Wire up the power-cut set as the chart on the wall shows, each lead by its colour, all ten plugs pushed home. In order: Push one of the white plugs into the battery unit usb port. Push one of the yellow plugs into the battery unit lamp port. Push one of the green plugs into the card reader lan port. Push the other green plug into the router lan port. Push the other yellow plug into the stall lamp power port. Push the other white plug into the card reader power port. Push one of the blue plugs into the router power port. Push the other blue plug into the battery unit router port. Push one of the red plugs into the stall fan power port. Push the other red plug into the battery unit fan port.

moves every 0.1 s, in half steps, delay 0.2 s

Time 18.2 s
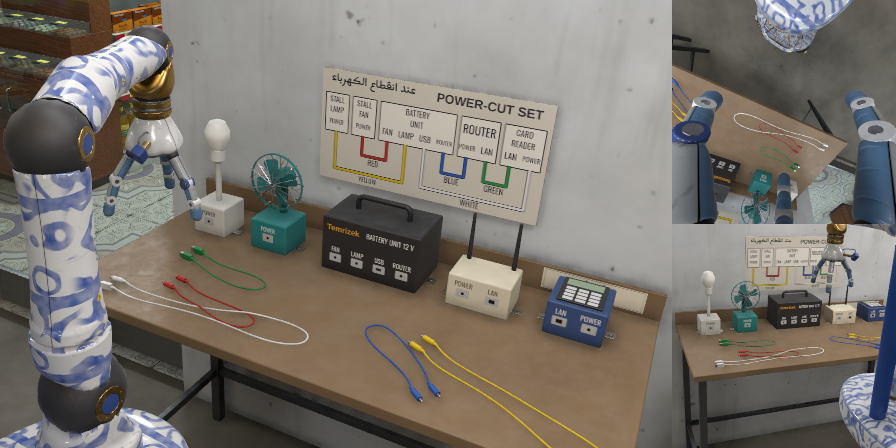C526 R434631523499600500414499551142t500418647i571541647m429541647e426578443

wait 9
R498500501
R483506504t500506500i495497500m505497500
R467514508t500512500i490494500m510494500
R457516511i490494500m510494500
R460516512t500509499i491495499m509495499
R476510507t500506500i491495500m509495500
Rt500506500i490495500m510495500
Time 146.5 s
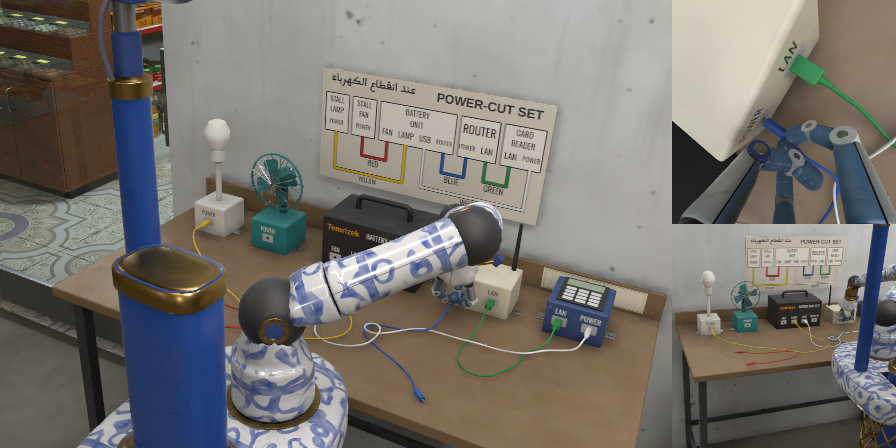C526 R584719601517593532458536417018t500528600i509507636m492507636e565632505

R507498517t500500501
R507496514i490492492
Rt500500502i489492492
R502500503i489491492
R498502497
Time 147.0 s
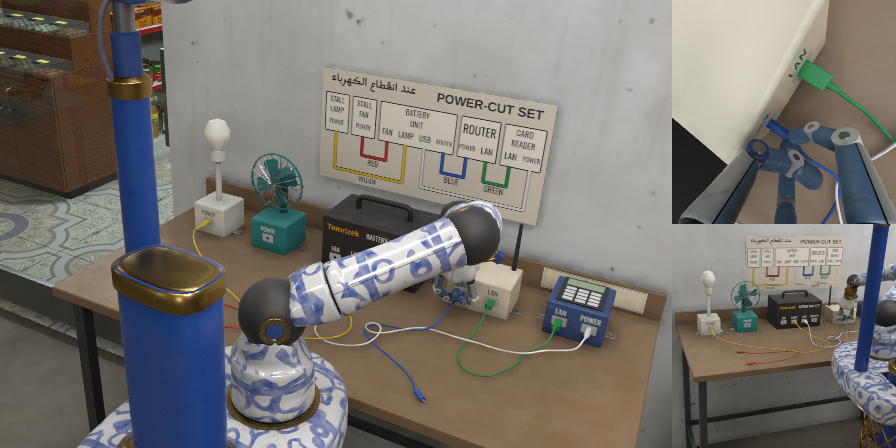C526 R584719603517593532458536417020t500528601i509510637m492510637e564633507

R494504492
R492504488
R494502492t500500497
Rt500500498i489499493m511498493
Rm511500494
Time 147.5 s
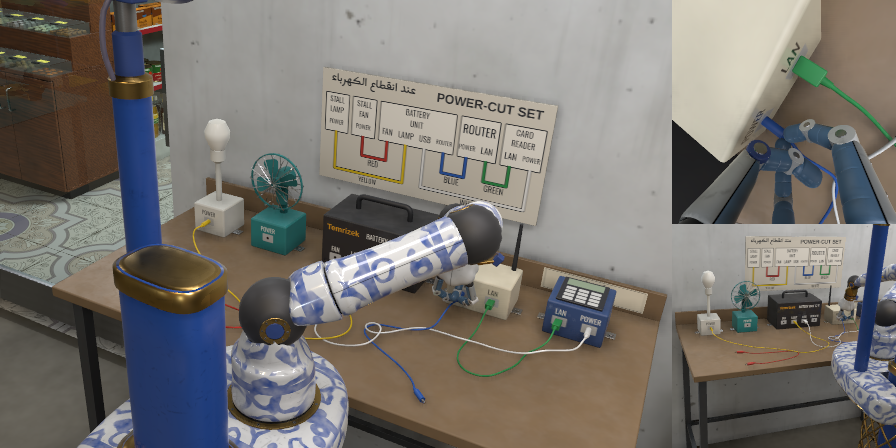C526 R583720601517593533458537417014t500528602i508502635m492501635e564632505

Rt500500501
Rt500489516i495501497m504501497
Rt500462531i500504496m500505496
R498496497t500459529i505508496m494508496
R496482491t500468517i509511495m490511495
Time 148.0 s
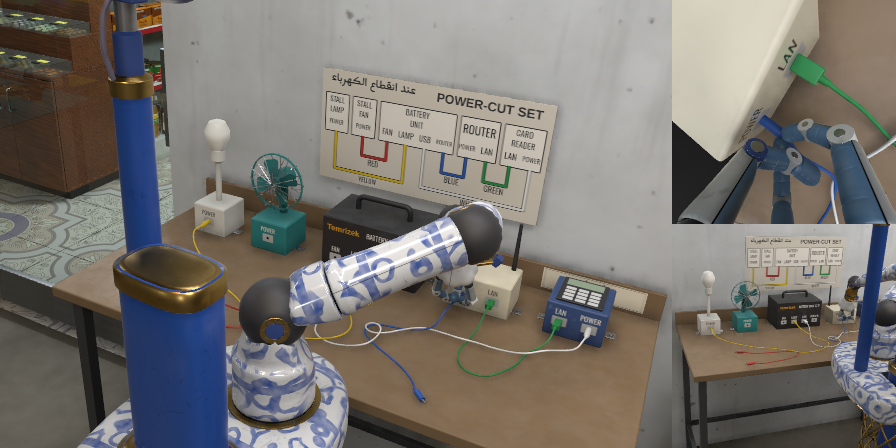C526 R583720601517593533458537417002t500509622i509503634m491503634e564632505

R492466481500502500500t500479509i507507498m493508497e496480476
R481458462500506500500t500488504i504502501m496503501
R471458442500512500500t500494501
R465468430500530500500m500499502
R463482428501548502500
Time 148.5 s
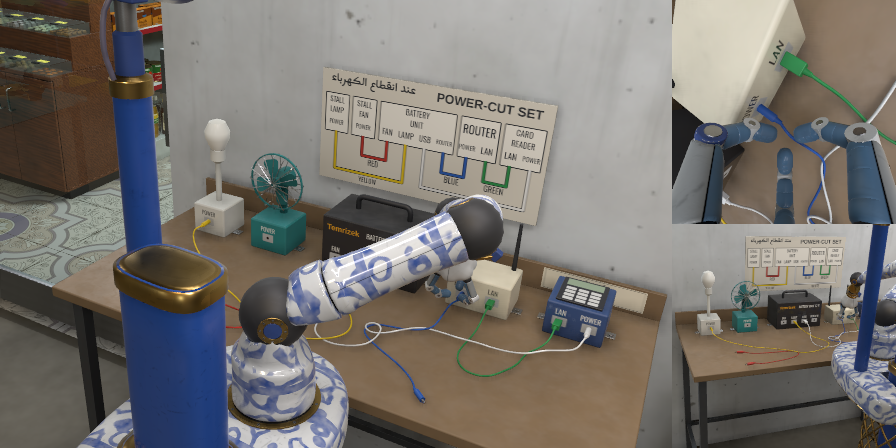C526 R580712593519593533454538419023t500481633i517510632m483511632e562623497

R466490436500558500500e461440488
R470494441500564500500e463450503
R474496447500566500500
R475498452500566500500
R474498455499564498500
